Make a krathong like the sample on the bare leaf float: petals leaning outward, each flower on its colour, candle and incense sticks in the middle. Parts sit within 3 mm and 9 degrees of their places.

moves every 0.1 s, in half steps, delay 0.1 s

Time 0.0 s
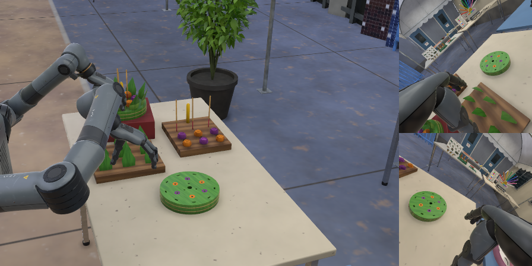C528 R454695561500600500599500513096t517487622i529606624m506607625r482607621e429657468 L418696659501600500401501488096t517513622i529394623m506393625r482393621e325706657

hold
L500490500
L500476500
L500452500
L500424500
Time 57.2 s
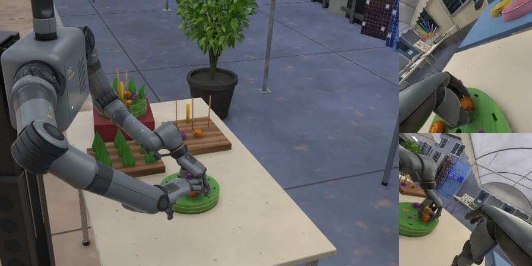C528 R493721547530586540569451554096t517487622i529606623m506607625r482607621e420631468 L500748600500600499407500537028t516477623i525433624m506433624r486457556e414697674

L500508500
hold
hold
L500500500
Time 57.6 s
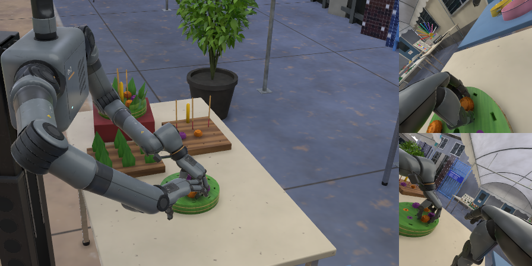C528 R493721547530586540569451554096t517487622i529606623m506607625r482607621e420631468 L500749600500600499407500537028t516477623i525433624m506433624r486457556e415697674

hold
Lt502488498m500507498
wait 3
Lt501494499i500502499m500504499
Lt499500500i500501500m500501500
Lt500501500i500499500m500499500
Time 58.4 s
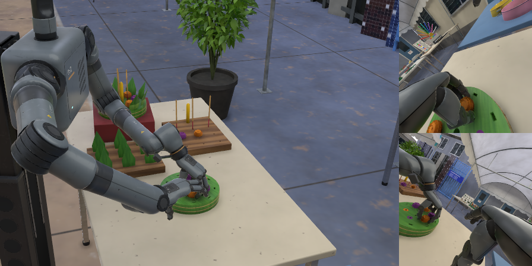C528 R493721547530586540569451554096t517487622i529606623m506607625r482607621e420631468 L500749600500600499407500537028t517477624i525433624m506432624r486457556e415697674

Lt500501500i500498500m500498500
Lt500502500i500497500m500497500
Lt500503500i500497500m500497500
Lt500505500i501494500m500495500r500501504
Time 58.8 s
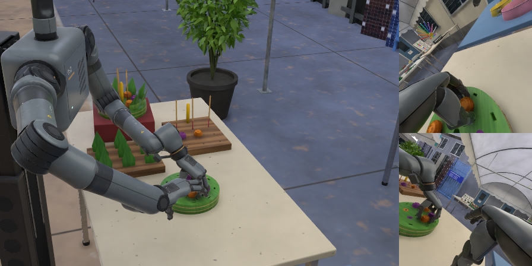C528 R493721547530586540569451554096t517487622i529606623m506607625r482607621e420631468 L500749600500600499407500537033t517480624i526431624m506430625r486457556e415697674

Lt500502500m500495500r500501505
Lr500500506
Li500498500r500501506
L500492500r500501505
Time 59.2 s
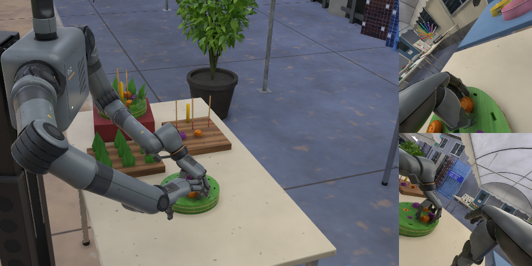C528 R493721547530586540569451554096t517487622i529606623m506607625r482607621e420631468 L500749600500600499407500537041t517482624i526425624m506425625r487458562e415697674

L500480500r500501504
L500466503
L500458507
L502462523500498500500t500503500i500497500m500497500
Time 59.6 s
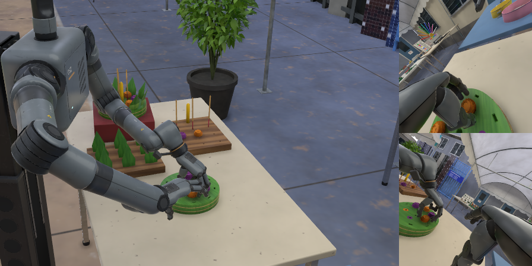C528 R493721547530586540569451554096t517487622i529606623m506607625r482607621e420631468 L500744600500600499407501537041t517482624i526424624m506424625r487459566e415696676

L502474552
L501484582501494502500t500503500i500497500m500497500
L504488607500488500500
L505490619500486500500
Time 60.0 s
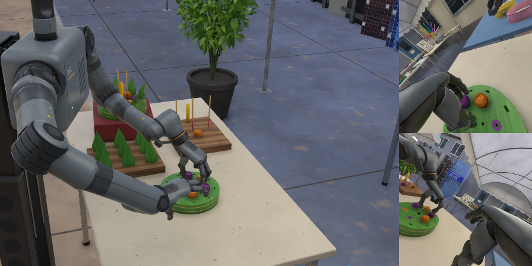C528 R493721547530586540569451554096t517487622i529606623m506607625r482607621e420631468 L500738613500600499406500534047t517485624i526422624m506421625r487459567e410692685

L503494623500484500500
L504496624500480500500e460462555
L504496624503480500500
L504496624503480500500
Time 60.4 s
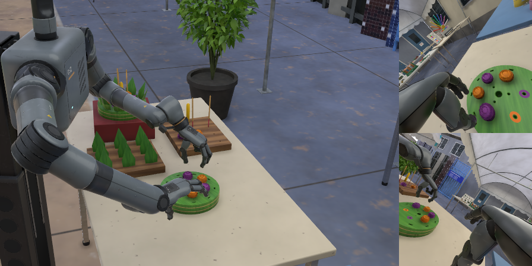C528 R493721547530586540569451554096t517487622i529606623m506607625r482607621e420631468 L501737640500600499402501521048t517485624i526421624m506421625r487459567e402684697

L504498624500480500500
L504498624502480499500
L505498626503482500500
L504498624503482500500
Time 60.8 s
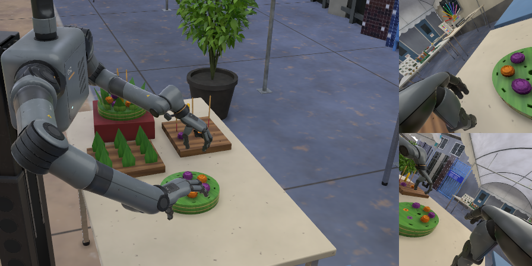C528 R493721547530586540569451554096t517487622i529606623m506607625r482607621e420631468 L502736667501600499400501507048t517485624i526421624m506421625r487459567e395676704

L504500624502480499500
L504500624500480500500
L504498624500482500500
L504498617502484499500
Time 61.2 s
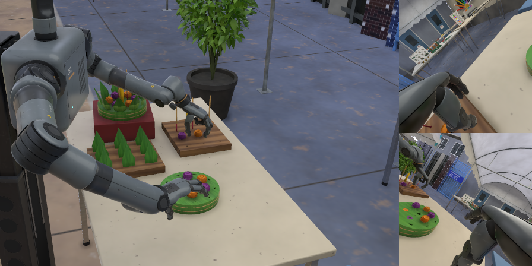C528 R493721547530586540569451554096t517487622i529606623m506607625r482607621e420631468 L504736691501600499400500494048t517485624i526421624m506421625r487459567e392672708

L503498605502488499500e505468518
L502500584e510470518
L503500557
L501500529
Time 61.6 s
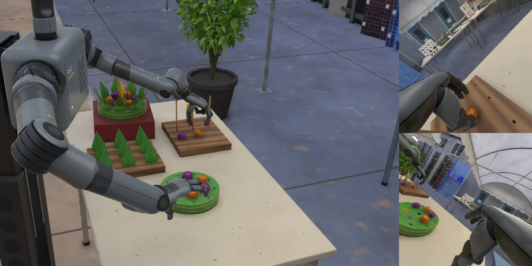C528 R493721547530586540569451554096t517487622i529606623m506607625r482607621e420631468 L505736715501600500401501486048t517485624i526421624m506421625r487459567e393664712

L500498510
hold
hold
L500506500
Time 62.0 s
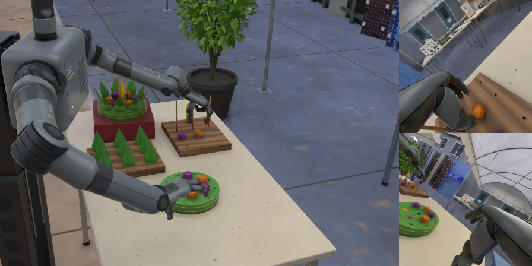C528 R493721547530586540569451554096t517487622i529606623m506607625r482607621e420631468 L505736717501600500401501486048t517485624i526421624m506421625r487459567e393664712

L500516500
L500532500501498502500
L500544500
L500550500500500500500
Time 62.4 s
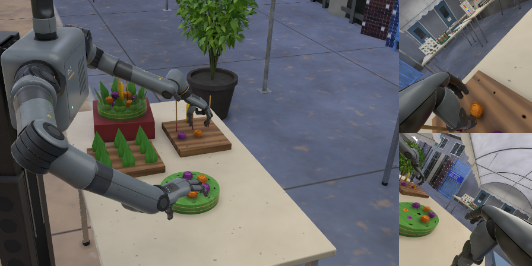C528 R493721547530586540569451554096t517487622i529606623m506607625r482607621e420631468 L505742717500600501401500485048t517485624i526421624m506421625r487459567e394667710

L500548500
L500536500
L499524498
L500510500
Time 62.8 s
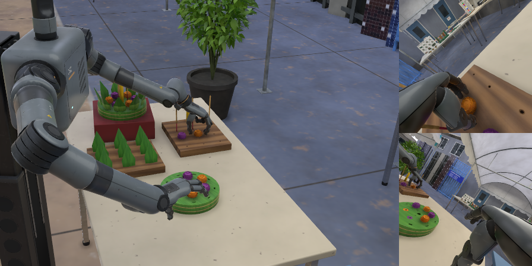C528 R493721547530586540569451554096t517487622i529606623m506607625r482607621e420631468 L505750717500600500401500486048t517485624i526421624m506421625r487459567e396672708

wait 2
Lt500496500i500503500m500503500
Lt500494500i500505500m500505500
Lm500505500
Lt500495500i500504500m500505500
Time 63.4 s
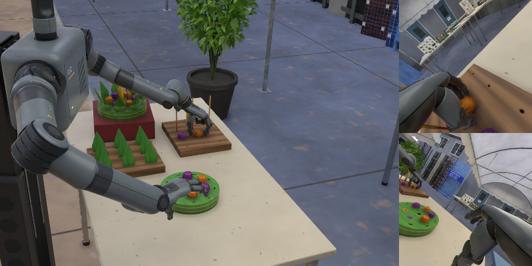C528 R493721547530586540569451554096t517487622i529606623m506607625r482607621e420631468 L505750717501600500401501486041t517481624i526424624m506424625r487459567e396672708

Lt500496500i500504500m500505500
Lt500496500i500504500m500505500
Lt500496500i500504500m500505500
Lt500496500i500504500m500505500
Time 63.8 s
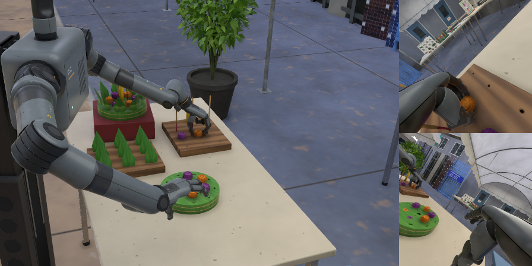C528 R493721547530586540569451554096t517487622i529606623m506607625r482607621e420631468 L505750717501600500401501486031t517477624i526429625m506430625r487459567e396672708

Lt500499500i500499500m500501500
Lt501494499i500502500m500502499r500500499
Lt501489497i500504499m500504498r500500497
Lt501488497i500505499m500505498
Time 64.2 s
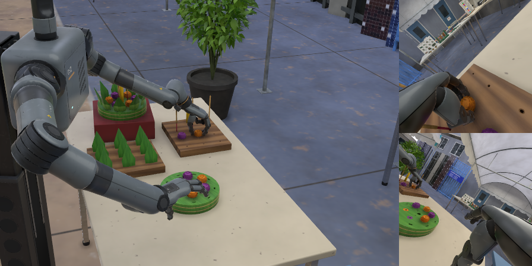C528 R493721547530586540569451554096t517487622i529606623m506607625r482607621e420631468 L505750717501600500401501486029t517476624i526430625m506431625r487459566e396672708

Lr500500497
Lt500489498i500506499m500506498r500500497
hold
Lt500488498i499507499r500500497
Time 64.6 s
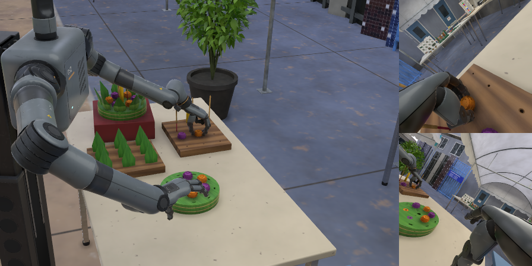C528 R493721547530586540569451554096t517487622i529606623m506607625r482607621e420631468 L505750717500600500401501486028t517475623i526430625m506432624r487459562e396672708

hold
L500498500t501487497m500507498r500500497
L500486500t502487497
L500472500r500499498
